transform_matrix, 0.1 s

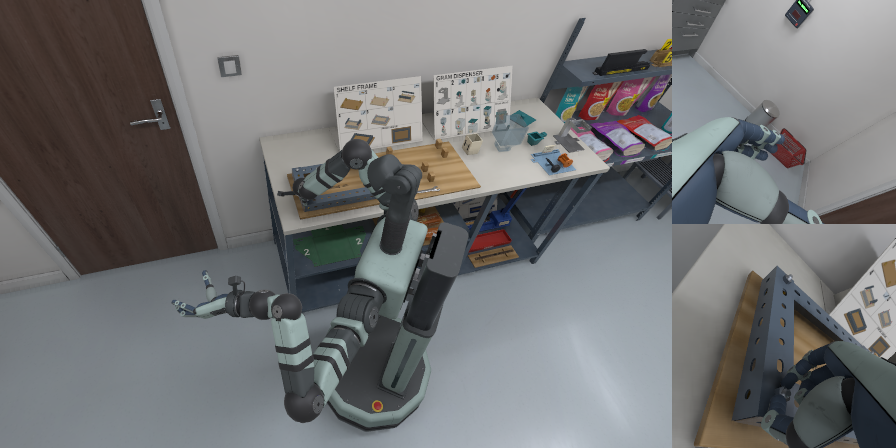R 448 -238 883, -1 1 -100, 19 -98 -1, 1, tips 15 32 90, 15 55 91, 6 37 59, -8 35 52. L 463 396 1181, 93 -38 -5, -34 -88 34, 81, tips 13 10 103, 18 -89 104, 3 -89 105, -11 -90 102. Base. Camera -39 751 2081, 22 -60 -77, -92 -39 4
right matrix: 0.983 0.186 -0.011 0.448 0.186 -0.983 0.008 -0.238 -0.010 -0.010 -1.000 0.883; gripper: 0.001; thumb: 0.015 0.032 0.090; index: 0.015 0.055 0.091; middle: 0.006 0.037 0.059; ring: -0.008 0.035 0.052
left matrix: 0.167 -0.341 0.925 0.463 0.295 -0.878 -0.377 0.396 0.941 0.336 -0.046 1.181; gripper: 0.081; thumb: 0.013 0.010 0.103; index: 0.018 -0.089 0.104; middle: 0.003 -0.089 0.105; ring: -0.011 -0.090 0.102
base: 0.000 0.000 0.000

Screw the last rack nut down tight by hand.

right matrix: 0.983 0.186 -0.011 0.448 0.186 -0.983 0.008 -0.237 -0.010 -0.010 -1.000 0.883; gripper: 0.008; thumb: 0.014 0.028 0.090; index: 0.014 0.059 0.091; middle: 0.006 0.037 0.058; ring: -0.008 0.035 0.051
left matrix: 0.167 -0.341 0.925 0.463 0.294 -0.878 -0.377 0.396 0.941 0.335 -0.047 1.181
